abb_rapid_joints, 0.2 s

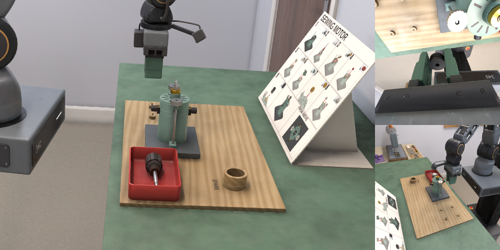R joints -27 11 121 0 47 19, 389 170 957, 0 1 -100, 14 -99 -1, 25. Torso joints 482. Base. Camera 505 -1205 1409, -2 92 -39, 99 5 8
MoveAbsJ [-27.2,11.3,121.2,0.4,47.3,19.1], vmax, fine, tool0;
g_MoveTo 25.1;
Set_torso [482.3];
Set_base [0.0,0.0,0.0];

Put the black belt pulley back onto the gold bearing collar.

MoveAbsJ [-20.6,9.9,116.6,0.0,53.5,12.8], vmax, fine, tool0;
g_MoveTo 16.8;
Set_base [-0.1,0.0,0.0];
